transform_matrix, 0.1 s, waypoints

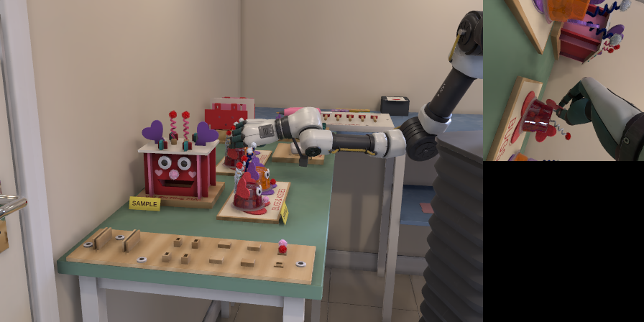R 558 -491 80, 55 -75 -37, 83 56 9, 0, tips 15 37 125, 16 55 126, 6 44 70, -10 41 63, -22 40 57. Base. Camera 757 947 434, -14 -95 -27, -99 15 0
matrix: -0.136 0.826 0.547 0.558 0.360 0.556 -0.750 -0.491 -0.923 0.095 -0.372 0.080; gripper: 0.000; thumb: 0.015 0.037 0.125; index: 0.016 0.055 0.126; middle: 0.006 0.044 0.070; ring: -0.010 0.041 0.063; little: -0.022 0.040 0.057
base: 0.000 0.000 0.000

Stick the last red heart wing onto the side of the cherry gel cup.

matrix: -0.136 0.826 0.547 0.557 0.360 0.555 -0.750 -0.491 -0.923 0.095 -0.373 0.080; gripper: 0.011; thumb: 0.015 0.026 0.125; index: 0.015 0.067 0.126; middle: 0.006 0.044 0.072; ring: -0.010 0.041 0.065; little: -0.022 0.040 0.058
